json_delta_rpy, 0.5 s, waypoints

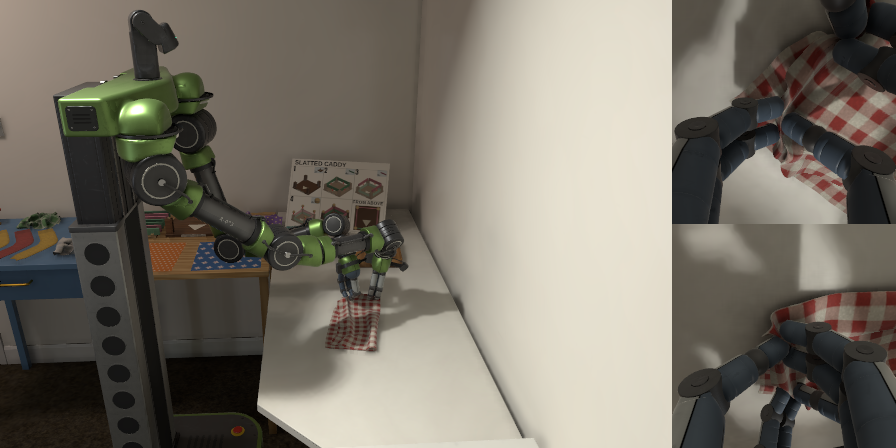R 624 103 37, -19 -6 -98, -15 -98 9, 0, tips 0 -5 143, 12 6 145, -12 5 146. L 550 107 31, 6 11 -99, 40 -91 -8, 0, tips 0 7 142, 12 -8 145, -12 -9 145. Base. Camera 427 -1431 914, 5 92 -38, 100 -5 0

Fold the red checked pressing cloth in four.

{"right": {"position": {"x": -0.7, "y": -3.9, "z": 12.3}, "rotation": {"roll": -0.2, "pitch": -0.7, "yaw": 0.0}, "thumb": {"thumb_x": 0.0, "thumb_y": 11.9, "thumb_z": -6.0}, "index": {"index_x": 0.0, "index_y": -10.8, "index_z": -4.9}, "middle": {"middle_x": 0.0, "middle_y": -11.0, "middle_z": -5.0}}, "left": {"position": {"x": -3.9, "y": -2.5, "z": 15.4}, "rotation": {"roll": -0.9, "pitch": -3.8, "yaw": -0.4}, "thumb": {"thumb_x": 0.0, "thumb_y": -20.0, "thumb_z": -11.1}, "index": {"index_x": 0.0, "index_y": 18.1, "index_z": -9.0}, "middle": {"middle_x": 0.0, "middle_y": 17.5, "middle_z": -8.2}}}
